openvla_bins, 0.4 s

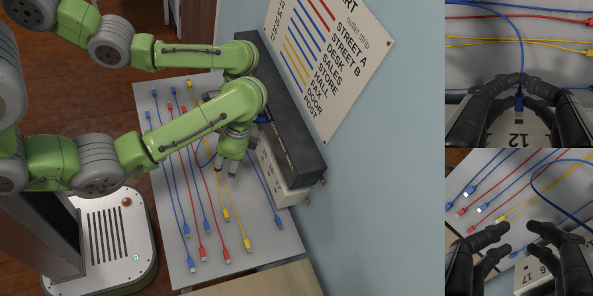R 17 39 849, -9 54 84, 32 -78 53, 21, tips 18 -19 146, 18 18 147, -18 19 146, -18 -19 147. L 18 -89 1021, -10 54 84, -28 -82 49, 0, tips 18 5 146, 18 -4 147, -18 -10 145, -18 13 145. Base. Camera 925, 10 -54 -84

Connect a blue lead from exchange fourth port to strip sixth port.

128 128 128 128 128 128 43 128 128 128 128 128 128 128 128 128 128 128 128 136 126 130 128 128 128 0 128 128 128 128 128 128 128 128 128 128 128 128 128 128 128
